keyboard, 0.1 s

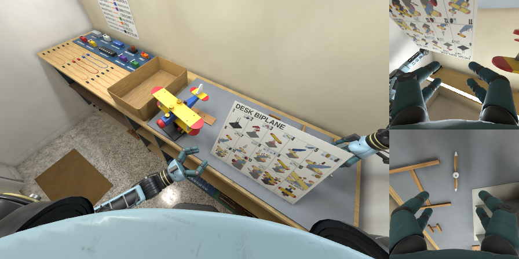R 608 555 228, -9 99 9, -70 0 -71, 88, tips 18 -53 131, 19 52 131, -19 52 131, -19 -52 131. L 22 520 202, 85 -17 49, -50 2 87, 50, tips 18 33 131, 19 -33 131, -19 -33 131, -19 33 131. Base. Head 5 57. Camera 692, 0 84 54, 100 0 0

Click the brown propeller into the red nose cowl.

R> d1 f1 s1 L> d2 s1 B 0 -1 -0.1
